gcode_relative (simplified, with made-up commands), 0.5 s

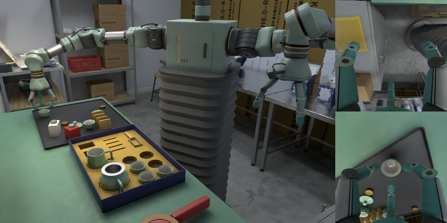R 341 -731 973, 0 0 -100, -100 1 0, 60, tips 0 -39 146, 33 19 146, -33 19 146. L 375 403 1181, 0 0 -100, 0 -100 0, 142, tips 0 82 147, 71 -41 147, -71 -41 147. Base. Camera 1157 428 1456, -82 -43 -38, -47 88 0

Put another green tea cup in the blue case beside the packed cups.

T1 G91 G1 X0.0 Y0.3 Z-27.3 A0.0 B0.0 C0.0 S67.0
T1 M100 (thumb) 0.0 -3.6 0.0
T1 M100 (index) 3.1 1.8 0.0
T1 M100 (middle) -3.3 1.8 0.1
